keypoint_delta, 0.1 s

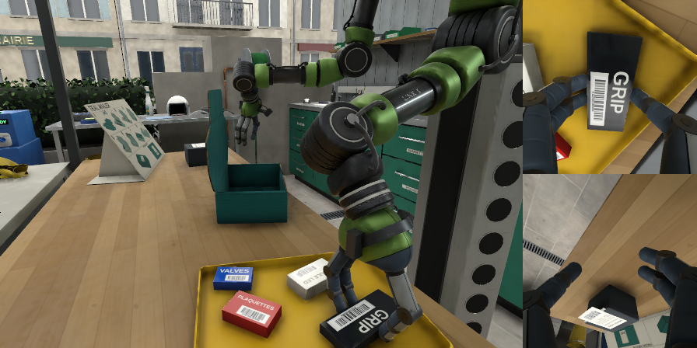R -55 192 1087, -14 98 12, -45 4 -89, 65, tips 0 -42 146, 12 41 147, -12 40 146. L 132 294 318, 0 100 0, 54 0 -84, 45, tips 0 30 145, 12 -31 147, -12 -31 147. Base. Camera 316, -1 29 96, 100 2 0

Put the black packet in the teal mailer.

R500500500498500496502500504t500500500i500501500m500500500 L499491503491499512507499487t500491498i500509499m500509499 B500500500
